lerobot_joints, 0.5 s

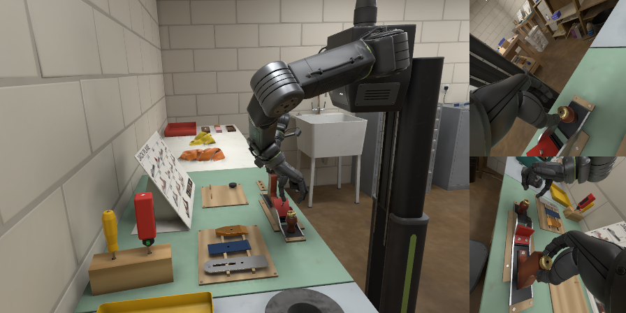R joints 52 62 -100 131 31 -37 26, 314 -124 984, -1 -2 -100, 48 88 -2, 29, tips 12 18 104, 19 58 105, 5 61 105, -8 35 48, -18 34 44. L joints 79 27 -124 107 104 -71 -120, 282 123 968, 1 1 -100, 97 -23 1, 32, tips 13 -17 104, 20 -62 105, 6 -62 106, -8 -34 54, -18 -33 47. Torso joints 924. Base. Camera 421 1017 1357, 4 -96 -27, -100 -3 -3
{"right_j1.pos": 51.9, "right_j2.pos": 62.4, "right_j3.pos": -99.6, "right_j4.pos": 130.6, "right_j5.pos": 30.7, "right_j6.pos": -37.5, "right_j7.pos": 25.5, "right_grip.pos": 36, "right_thumb_x.pos": 12.4, "right_thumb_y.pos": 18.2, "right_thumb_z.pos": 104.3, "right_index_x.pos": 19.4, "right_index_y.pos": 58.5, "right_index_z.pos": 105.1, "right_middle_x.pos": 5.3, "right_middle_y.pos": 60.9, "right_middle_z.pos": 105.2, "right_ring_x.pos": -8.2, "right_ring_y.pos": 34.7, "right_ring_z.pos": 48.2, "right_little_x.pos": -18.3, "right_little_y.pos": 33.6, "right_little_z.pos": 43.9, "left_j1.pos": 79.1, "left_j2.pos": 26.6, "left_j3.pos": -124.1, "left_j4.pos": 107.2, "left_j5.pos": 103.5, "left_j6.pos": -71.1, "left_j7.pos": -119.6, "left_grip.pos": 40, "left_thumb_x.pos": 13.0, "left_thumb_y.pos": -17.0, "left_thumb_z.pos": 104.5, "left_index_x.pos": 19.6, "left_index_y.pos": -61.7, "left_index_z.pos": 105.4, "left_middle_x.pos": 5.6, "left_middle_y.pos": -62.2, "left_middle_z.pos": 105.5, "left_ring_x.pos": -8.3, "left_ring_y.pos": -34.1, "left_ring_z.pos": 53.6, "left_little_x.pos": -18.4, "left_little_y.pos": -33.2, "left_little_z.pos": 47.1, "t1.pos": 923.7, "forward.pos": 0.0, "left.pos": 0.0, "turn_left.pos": 0.0}

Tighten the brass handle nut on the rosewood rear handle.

{"right_j1.pos": 76.5, "right_j2.pos": 53.4, "right_j3.pos": -119.3, "right_j4.pos": 117.4, "right_j5.pos": 97.7, "right_j6.pos": -32.8, "right_j7.pos": -59.3, "right_grip.pos": 24, "right_thumb_x.pos": 12.5, "right_thumb_y.pos": 23.1, "right_thumb_z.pos": 104.3, "right_index_x.pos": 20.1, "right_index_y.pos": 53.7, "right_index_z.pos": 105.1, "right_middle_x.pos": 5.3, "right_middle_y.pos": 55.5, "right_middle_z.pos": 105.0, "right_ring_x.pos": -8.2, "right_ring_y.pos": 33.7, "right_ring_z.pos": 55.2, "right_little_x.pos": -17.3, "right_little_y.pos": 32.6, "right_little_z.pos": 49.9, "left_j1.pos": 79.7, "left_j2.pos": 26.5, "left_j3.pos": -124.7, "left_j4.pos": 107.3, "left_j5.pos": 104.4, "left_j6.pos": -70.7, "left_j7.pos": -120.1, "left_grip.pos": 41, "left_thumb_x.pos": 12.7, "left_thumb_y.pos": -16.5, "left_thumb_z.pos": 105.1, "left_index_x.pos": 19.6, "left_index_y.pos": -61.4, "left_index_z.pos": 104.9, "left_middle_x.pos": 5.6, "left_middle_y.pos": -62.3, "left_middle_z.pos": 105.5, "left_ring_x.pos": -8.3, "left_ring_y.pos": -33.9, "left_ring_z.pos": 55.6, "left_little_x.pos": -18.3, "left_little_y.pos": -33.1, "left_little_z.pos": 48.8, "t1.pos": 924.4, "forward.pos": 0.0, "left.pos": 0.0, "turn_left.pos": 0.0}
